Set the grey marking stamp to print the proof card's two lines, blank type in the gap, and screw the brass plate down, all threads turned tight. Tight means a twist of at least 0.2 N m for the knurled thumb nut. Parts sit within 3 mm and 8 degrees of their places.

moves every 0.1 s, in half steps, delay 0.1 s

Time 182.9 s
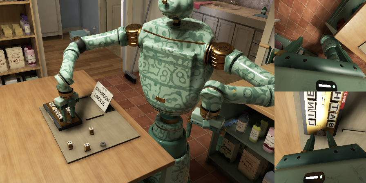C529 R423684505500600500560500580038e425613576 L571658436501600501417500556110e642607450

R535494475500454500500
R552498462500434500500
R566500455502420499500
R571498451500412500500
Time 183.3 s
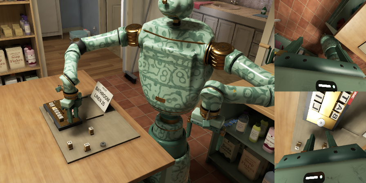C529 R433683498500600500519500598038e426615569 L571658436501600501417500556110e642607450

R572498448500408500500
R572500448500408500500
R573500450500408500500
R573498450499408498500
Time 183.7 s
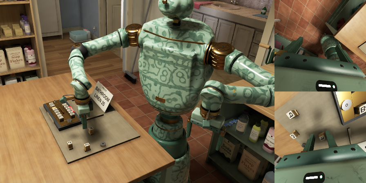C529 R448683487500600500452500588038e431618556 L571658436501600501417500556110e642607450

R571498451499410498500
R571500451500410500500
R565506453500414500500
R558514458500424500500
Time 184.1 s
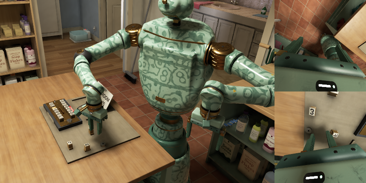C529 R463684476500600501408500540038e438621543 L571658436501600501417500556110e642607450

R542522470498446501500
R528524483497466499500
R514516492499484498500
R504504499
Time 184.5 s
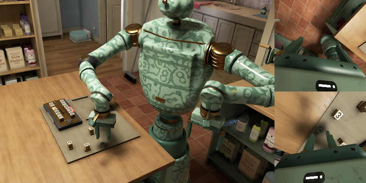C529 R470688472500600500401500512038e443625539 L571658436501600501417500556110e642607450

hold
hold
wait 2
R497508499
R497518497
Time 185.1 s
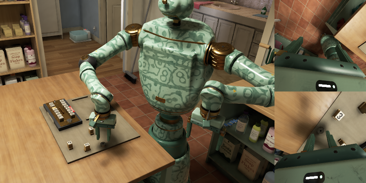C529 R469689471500600500401500512038e444626538 L571658436501600501417500556110e642607450

R497528497
R500534500
R501530502
R501522502
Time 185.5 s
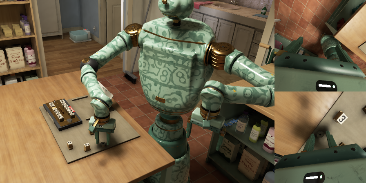C529 R469695471500600501401500512038e446629538 L571658436501600501417500556110e642607450

hold
R500502500
hold
R500500500498500501474
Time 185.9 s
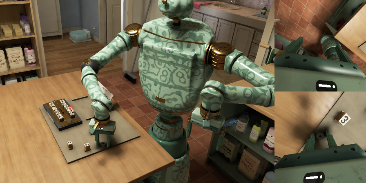C529 R469697471500600500401500512038e446630538 L571658436501600501417500556110e642607450

hold
hold
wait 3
R500462500
R499428503500498500500
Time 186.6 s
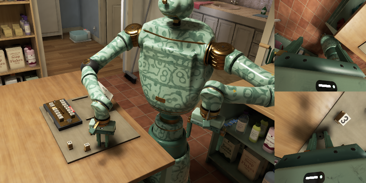C529 R469696471500600500401500512025e445629539 L571658436501600501417500556110e642607450

R491430510502490499500
R481452523502478499500
R460472541500458500500
R443484561500438500500
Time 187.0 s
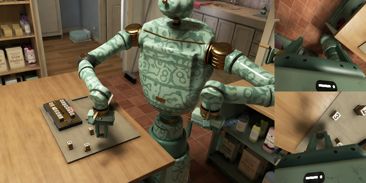C529 R466683474500600499400500500025e439623543 L571658436500600501417500556110e642607450

R429494575502424499500
R422498580502418499500
R419500584500414500500
R419500584500414500500
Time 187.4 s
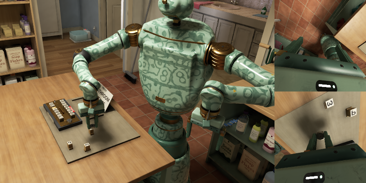C529 R453682488500600500411500454025e432623557 L571658436500600501417500556110e642607450

R421500583501414502500
R421500583501414502500
R421500583500414500500
R421498583502414499500
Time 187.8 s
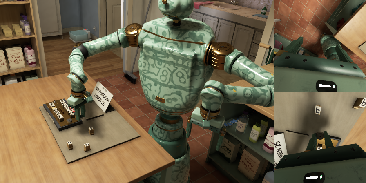C529 R434682507500600499464499407025e426622582 L571658436500600501417500556110e642607450

R419498584500414500500
R421500583500414500500
R421500583500414500500
R421498583500414500500
